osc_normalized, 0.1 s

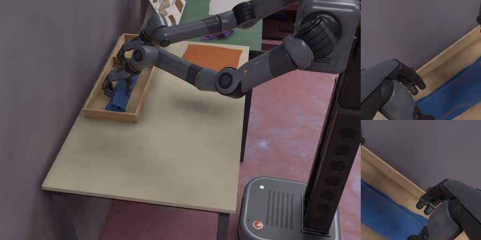R 770 -85 76, 7 4 -100, 100 5 7, 49, tips 17 14 124, 27 80 125, 6 80 124, -15 79 121. L 760 100 75, 7 -3 -100, -100 -5 -7, 49, tips 17 -14 124, 27 -79 125, 6 -80 125, -15 -79 121. Base. Camera 227 1426 1120, 16 -75 -65, -98 -21 0

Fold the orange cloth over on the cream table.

[-0.080, -0.079, 0.015, 0.000, 0.000, 0.000, 0.09, -0.006, -0.051, 0.006, -0.001, 0.009, 0.006, 0.000, 0.000, 0.000, 0.001, 0.011, 0.000, -0.072, -0.078, 0.019, 0.010, -0.002, -0.013, -0.02, 0.006, -0.015, 0.000, -0.001, 0.016, 0.006, 0.000, 0.014, 0.000, 0.001, 0.014, 0.000, 0.000, 0.000, 0.000]
